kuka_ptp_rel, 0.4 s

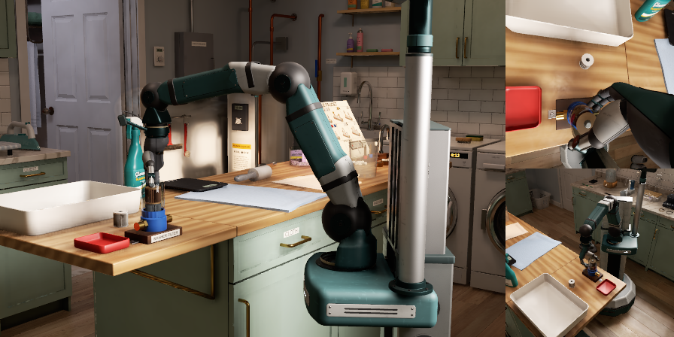R joints 19 19 83 78 59, 538 -122 121, -13 59 -80, 16 -78 -60, 70, tips 17 3 125, 20 89 125, 4 88 125. Torso joints 479. Base. Camera 187 1521 425, 6 -99 -15, -100 -6 0

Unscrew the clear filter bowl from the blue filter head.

PTP_REL {A1 -2.09, A2 4.44, A3 -6.57, A4 2.36, A5 -45.32}
GRIP(53.6)
SET_thumb({thumb_x -1.9, thumb_y 6.9, thumb_z -0.6})
SET_index({index_x -0.8, index_y -4.5, index_z -1.0})
SET_middle({middle_x 0.1, middle_y -3.7, middle_z 0.0})
